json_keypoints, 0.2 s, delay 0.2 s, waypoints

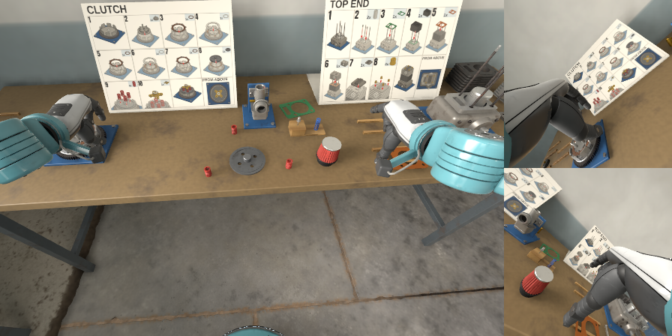R 516 -301 942, 44 -7 -90, 90 -7 44, 72, tips 15 -12 123, 15 106 124, 7 43 74. L 576 306 943, 45 5 -89, -89 -6 -46, 25, tips 15 -19 125, 15 -74 125, 6 -44 74. Base. Camera 164 -5 1302, 61 -4 -79, -7 -100 0
{"right": {"points": [463.4, -293.2, 1050.2, 474.5, -297.8, 922.3, 556.7, -304.4, 962.7], "thumb": [15.4, -12.3, 123.0], "index": [15.0, 105.8, 123.6], "middle": [6.5, 43.2, 74.1]}, "left": {"points": [521.8, 299.0, 1049.4, 556.3, 304.1, 932.4, 595.8, 307.0, 952.7], "thumb": [14.9, -19.4, 124.5], "index": [15.1, -74.1, 125.4], "middle": [6.3, -43.6, 74.4]}, "base": [0.0, 0.0, 0.000]}

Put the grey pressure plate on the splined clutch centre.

{"right": {"points": [463.7, -293.4, 1050.3, 483.5, -298.6, 926.7, 548.3, -303.9, 958.4], "thumb": [15.5, 1.5, 124.9], "index": [15.0, 90.3, 125.7], "middle": [6.5, 43.2, 74.2]}, "left": {"points": [533.8, 227.0, 1052.7, 555.5, 229.5, 932.7, 596.9, 228.7, 948.3], "thumb": [14.8, -19.8, 124.6], "index": [15.0, -74.3, 125.5], "middle": [6.2, -43.3, 74.3]}}
